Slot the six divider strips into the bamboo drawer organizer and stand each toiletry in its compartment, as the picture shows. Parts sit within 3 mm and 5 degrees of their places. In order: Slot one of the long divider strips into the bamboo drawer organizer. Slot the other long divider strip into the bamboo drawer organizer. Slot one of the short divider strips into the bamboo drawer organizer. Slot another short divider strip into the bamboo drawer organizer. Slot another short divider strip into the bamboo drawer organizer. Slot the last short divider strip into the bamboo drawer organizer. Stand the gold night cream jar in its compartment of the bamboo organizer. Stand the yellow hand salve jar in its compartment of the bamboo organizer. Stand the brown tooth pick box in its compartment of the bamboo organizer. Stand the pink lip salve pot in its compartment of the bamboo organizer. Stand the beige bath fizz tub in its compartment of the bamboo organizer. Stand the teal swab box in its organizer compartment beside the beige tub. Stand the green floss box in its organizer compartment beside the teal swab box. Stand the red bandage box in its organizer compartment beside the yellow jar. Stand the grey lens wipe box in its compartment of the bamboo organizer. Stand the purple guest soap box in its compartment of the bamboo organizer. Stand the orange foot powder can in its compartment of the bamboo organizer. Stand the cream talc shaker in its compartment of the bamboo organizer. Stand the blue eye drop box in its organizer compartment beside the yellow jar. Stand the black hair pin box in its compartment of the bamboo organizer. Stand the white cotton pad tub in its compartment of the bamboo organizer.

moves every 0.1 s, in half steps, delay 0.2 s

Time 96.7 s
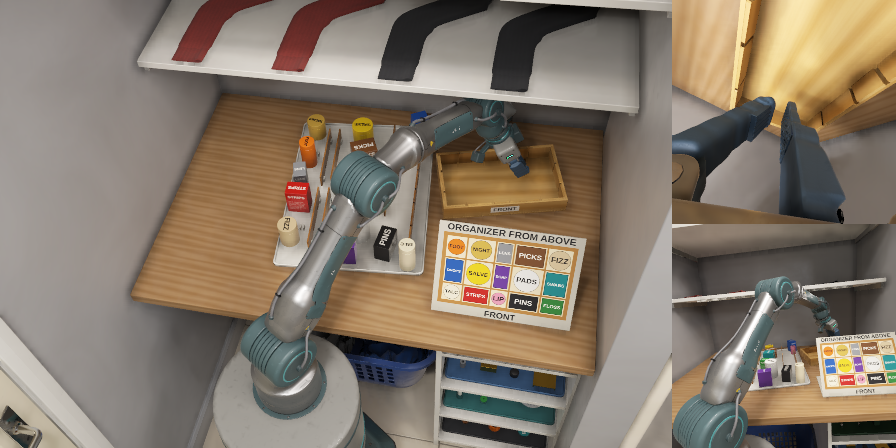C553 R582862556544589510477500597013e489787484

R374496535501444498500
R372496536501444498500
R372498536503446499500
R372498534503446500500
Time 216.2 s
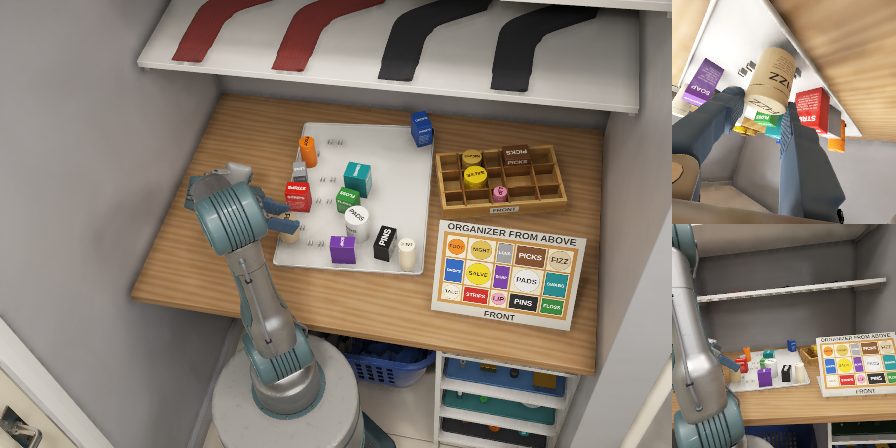C553 R439863531561572534451500587048e433758443

R600450542503500499500
R608452544
R611458543504500497500
R611466543
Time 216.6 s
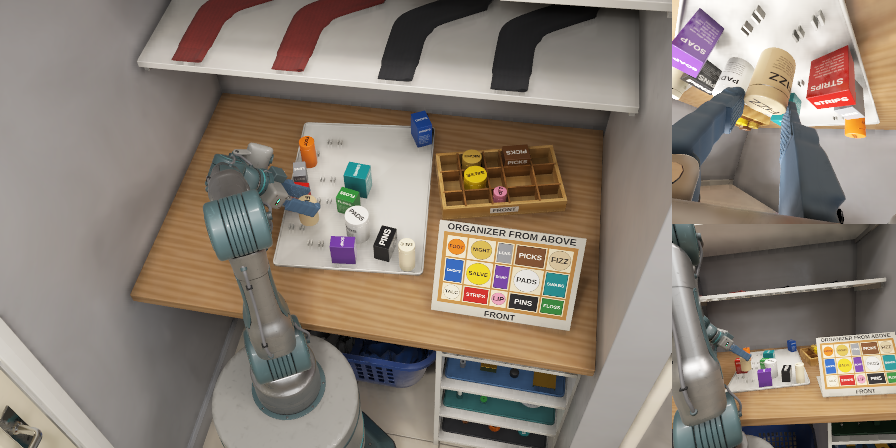C553 R455855538560573534452499588048e437757439

R612474540502500496500
R614478536502502496500
R619482535503502495500
R622484533
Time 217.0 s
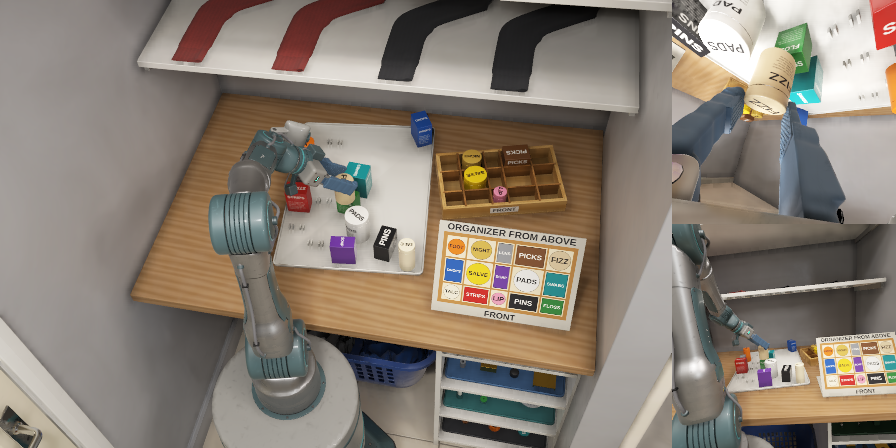C553 R478848547561572534452499588048e438757441

R625488531502502496500
R626488530502502496500
R626492529503502495500
R626494529503502495500
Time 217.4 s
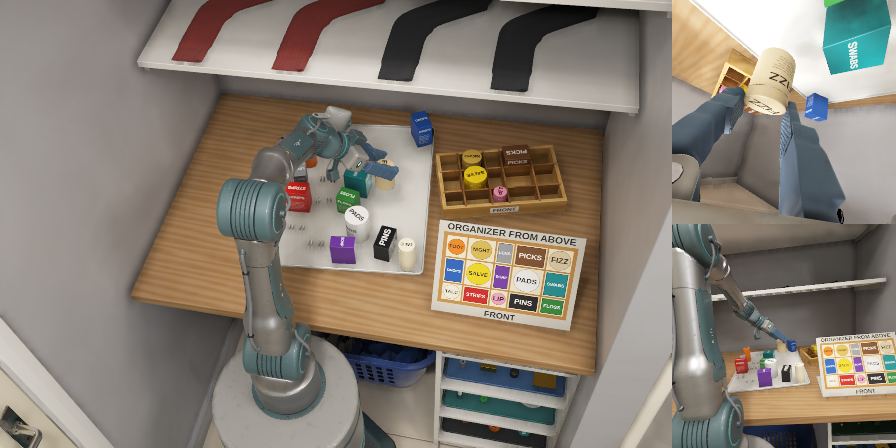C553 R503845554562570534453499588048e442758449

R627496527503502495500
R627496526503504495500
R625496527503504495500
R624498528503504495500
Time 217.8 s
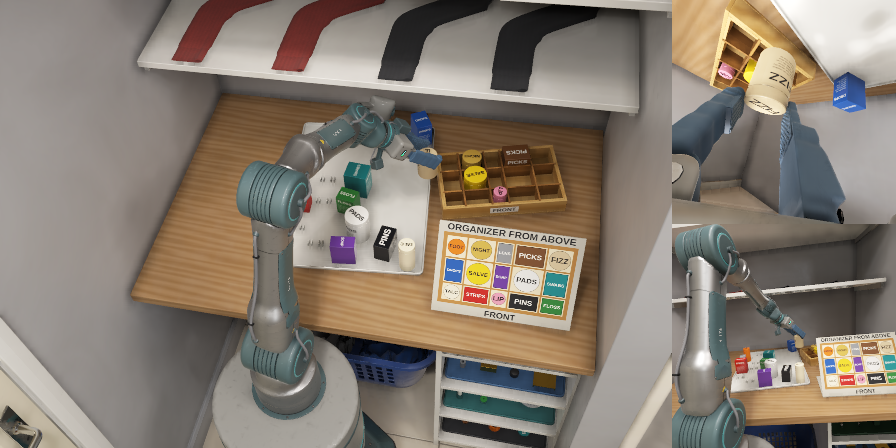C553 R530844560564569534454499589048e451762460

R626500528503502493500
R626500527503502493500
R626502528503504493500
R626502528503506493500
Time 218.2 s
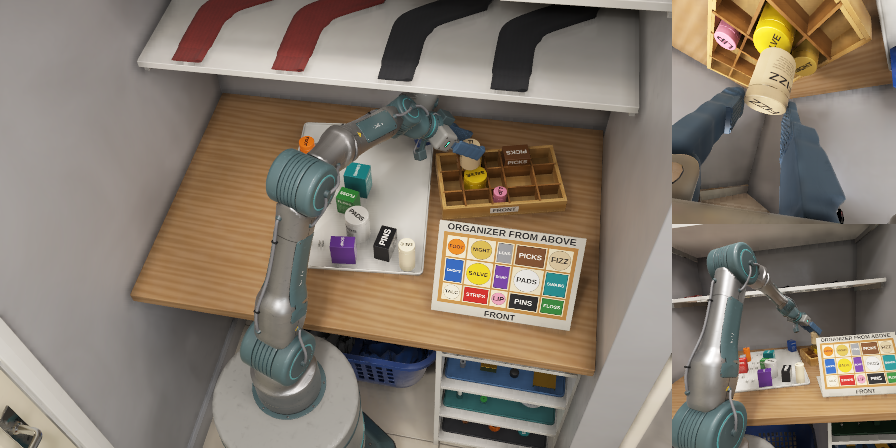C553 R556844566567566533457499590048e463768470

R622506529501506494500
R617510531500506496500
R602516531500510500500
R583522529498512504500
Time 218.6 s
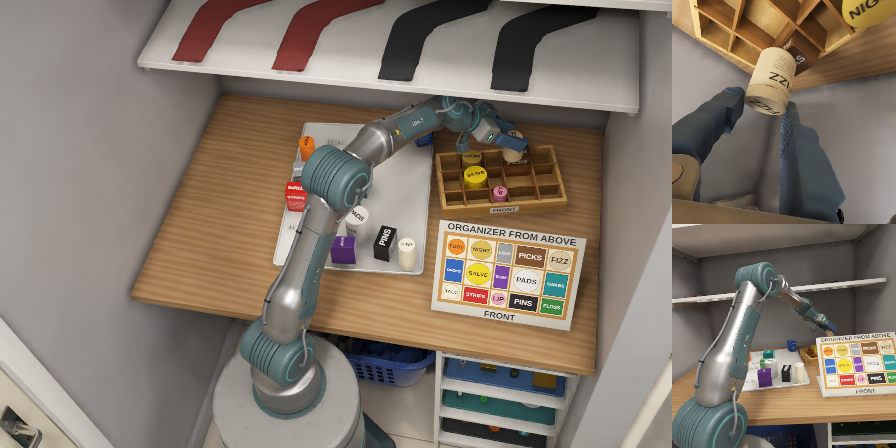C553 R583845571571563531460500592048e478778481

R554526526496512509500
R528530523494512515500
R509528516496510511500
R499524508498506508500
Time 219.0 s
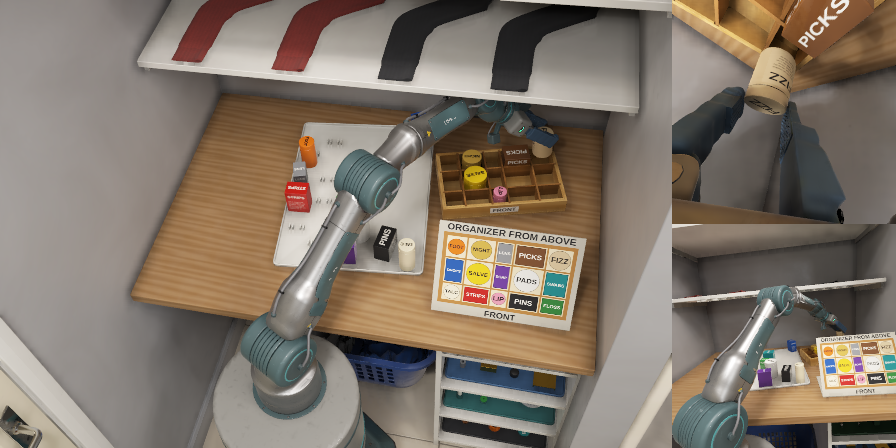C553 R601850577570567525467500594048e491795492

R497510501
hold
R497498497
hold
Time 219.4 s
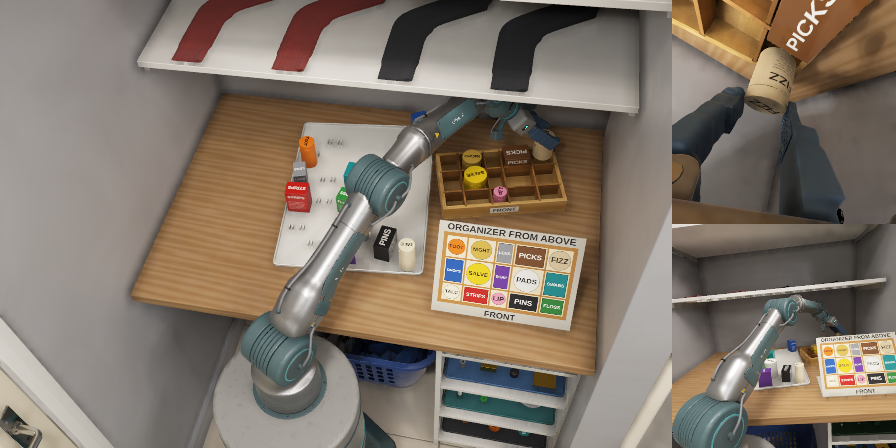C553 R603855580567572520472500596048e495804497

hold
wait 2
R494496498
hold
R494494498
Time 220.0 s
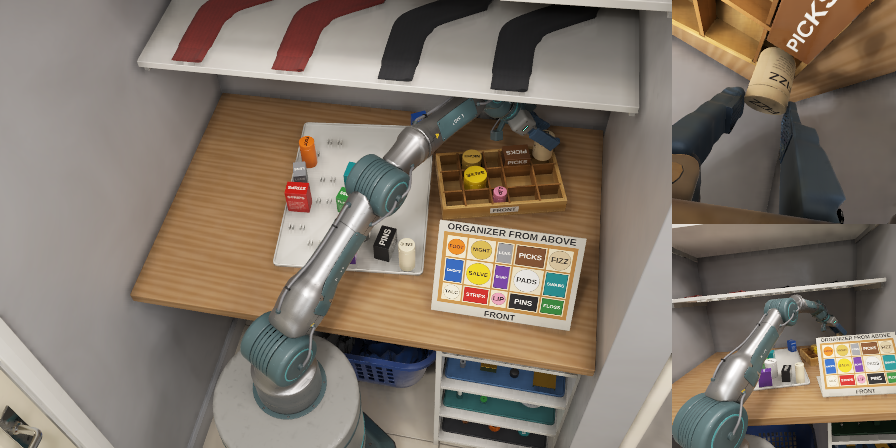C553 R603856580567572520472500596048e495804496

hold
hold
hold
R496502499501500496500
R496510499502500494500
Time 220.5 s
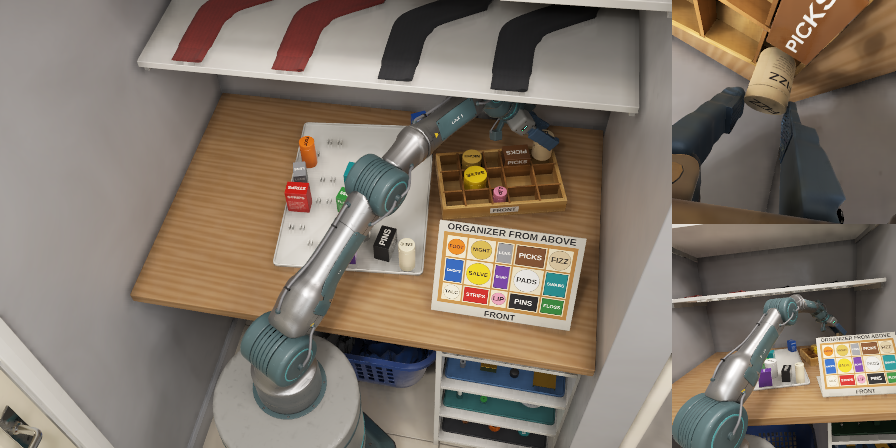C553 R602856580567572520472500596048e495803496

R496518499
R499524498
R499530498
R497530497
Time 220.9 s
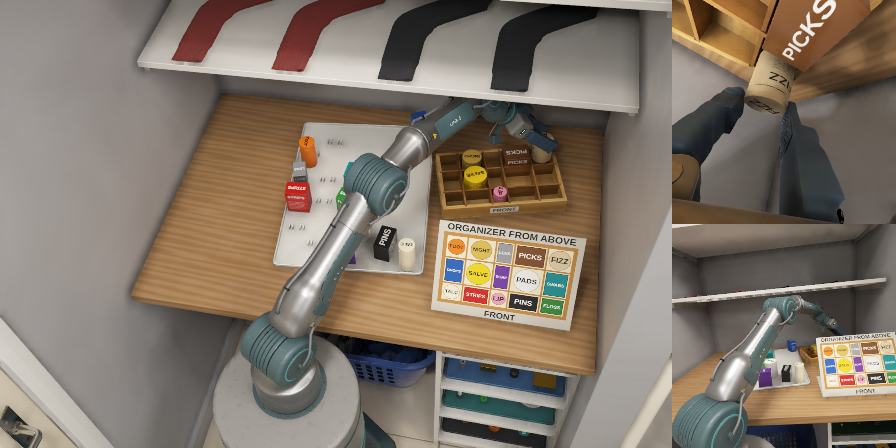C553 R602859580568570520472500596048e494802496

R497526497
R496520499
R496512499
R496506499
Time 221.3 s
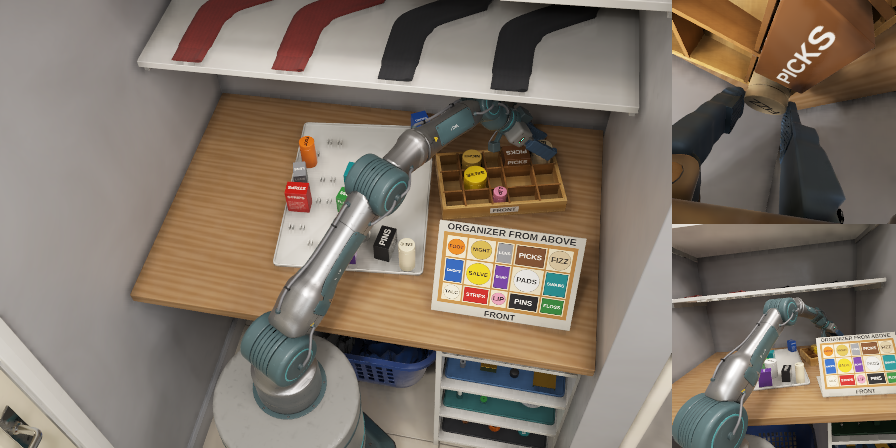C553 R602865580568570520472500596048e495803497

hold
hold
R499500498500500500510
R499500498500500500506
hold
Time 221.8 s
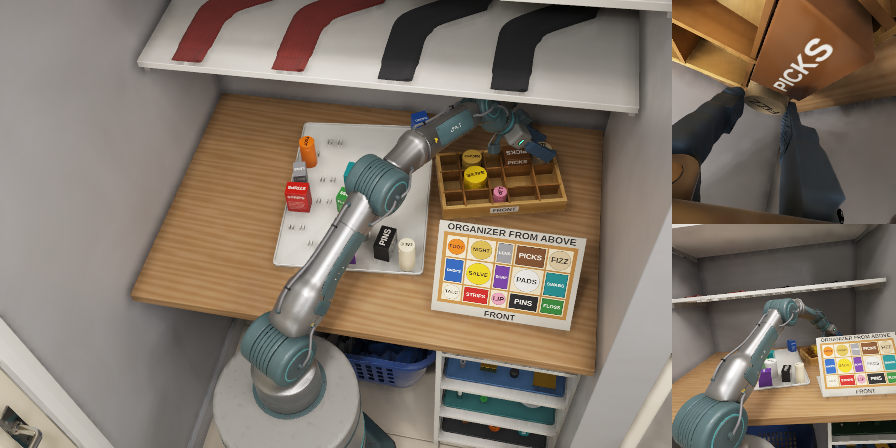C553 R602867580568570520472500596048e495804497

hold
R496492499
R496490501
R496482501
R496470501
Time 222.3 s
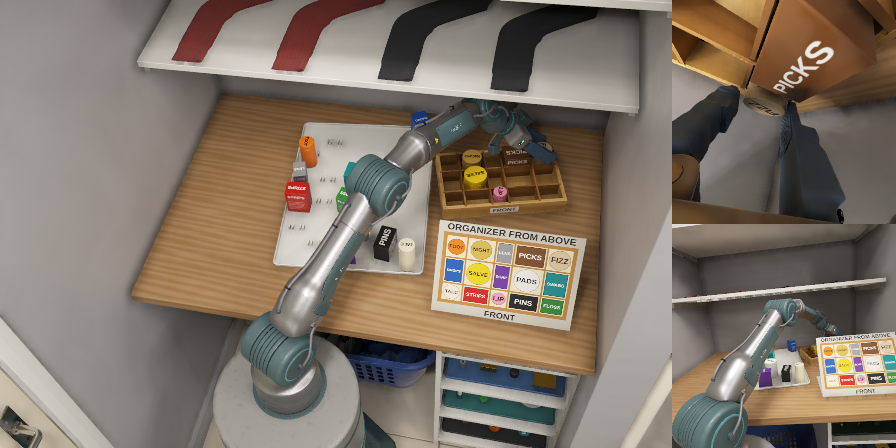C553 R602867580568570520472500596054e495804497

R490464499500500500505
R476468497501502498500
R450478491501506498500
R419480486501510498500
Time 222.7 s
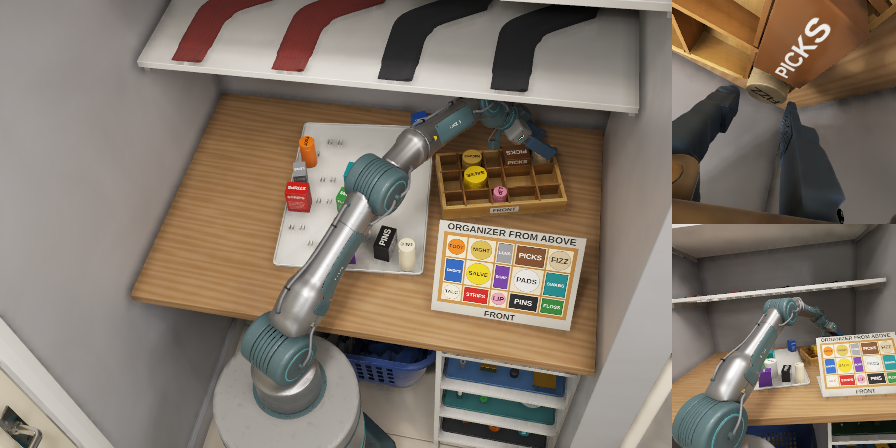C553 R602863580568570520472500596054e494803497

R392482484501514498500
R376484483501518498500
R369486481498520498500
R367486481498520498500
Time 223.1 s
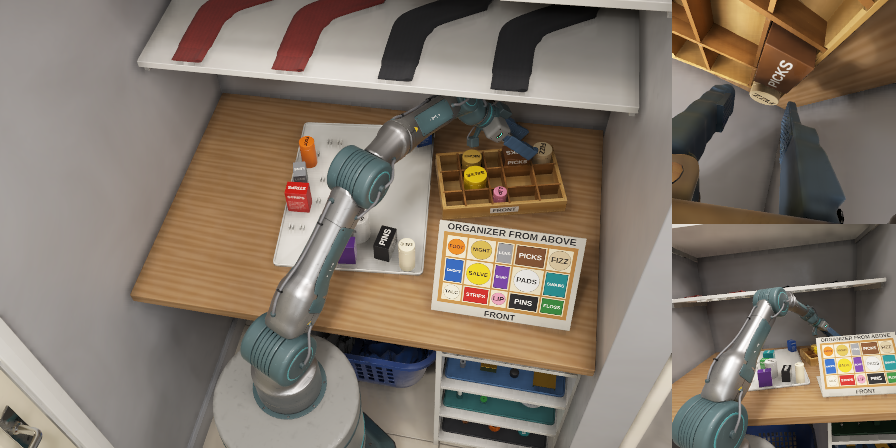C553 R587859578571569516478500597059e484792494

R365488481500518498500
R367488481500520498500
R367488480500520500500
R367490483498522500500
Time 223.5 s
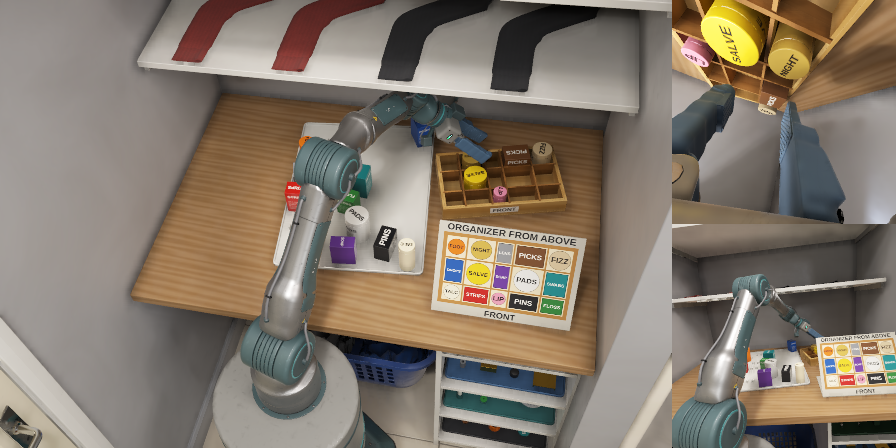C553 R560857575574567507491500600059e469781491

R366488483498522500500
R366490483498522498500
R365490481500522498500
R366490482500522498500
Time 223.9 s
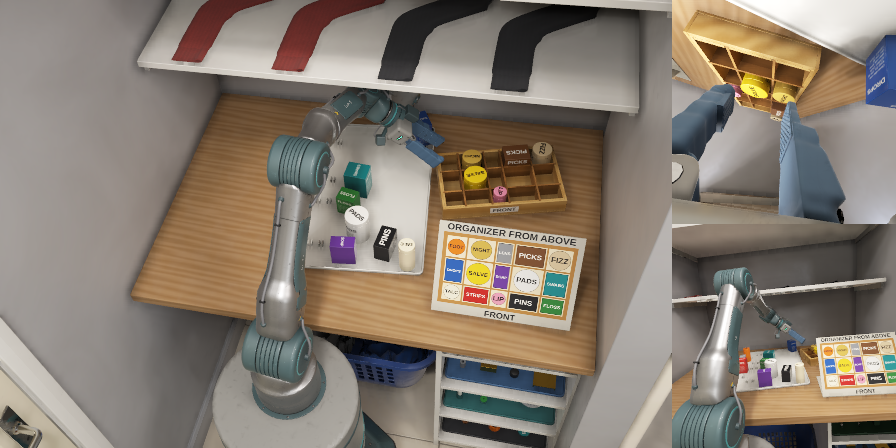C553 R532855571575566496505500600059e456777490

R369490484498522500500
R375492485498522500500
R395496488498520500500
R423502491498514500500
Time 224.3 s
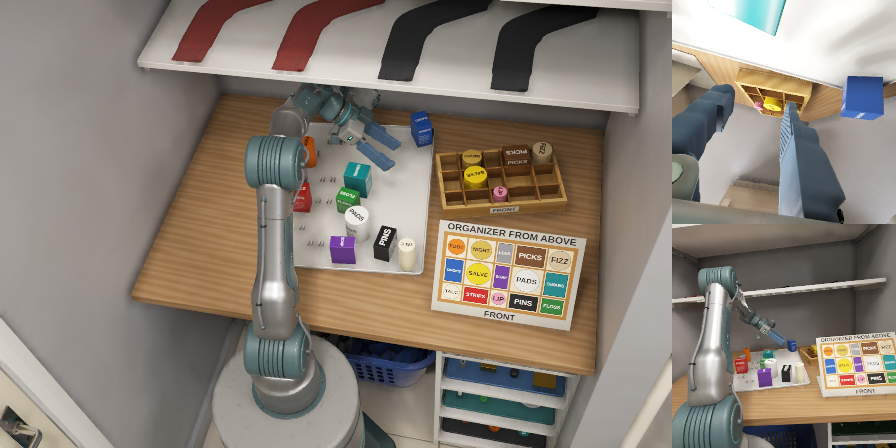C553 R505853568575565485520499598059e445775490

R454510492500508500500
R480518496500504500500
R495518497
R501510497
